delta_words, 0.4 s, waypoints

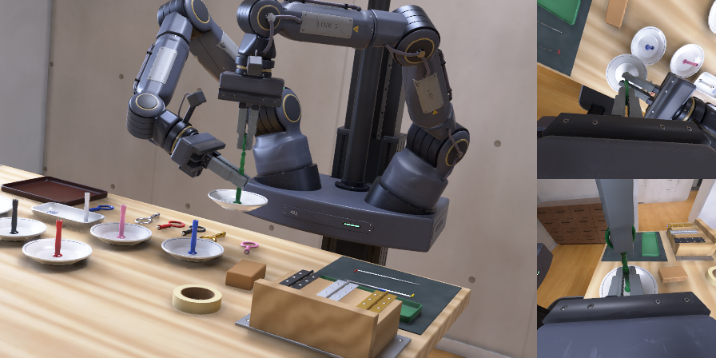R -16 288 1315, 87 38 -33, -35 0 -94, 9. L -16 220 1316, -1 100 0, -100 -1 7, 4. Camera 1223, 3 21 98, 99 -12 0

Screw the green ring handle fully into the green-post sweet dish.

R left 1 ccw 1 close 9 L right 1 down 1 cw 37 open 40
